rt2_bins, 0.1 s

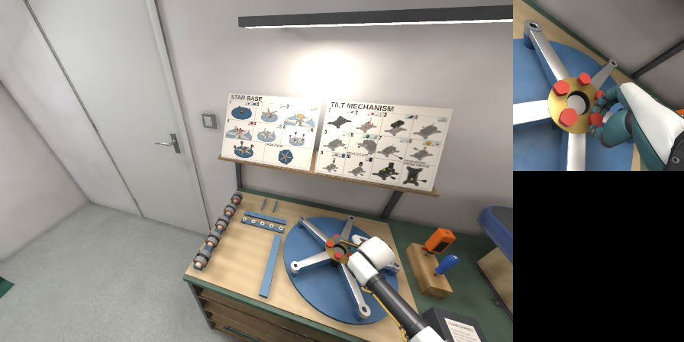R 380 -487 114, 1 1 -100, 80 -60 0, 18, tips 14 31 123, 24 64 125, 6 65 124, -10 40 61, -21 39 55. Base. Head -13 35. Camera 76 -25 817, 80 -18 -58, -22 -98 0

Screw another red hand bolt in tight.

0 128 128 128 128 129 92 245 128 126 129 128 129 129 128 129 129 128 128 128 128 128 127 128 128 128 128 128
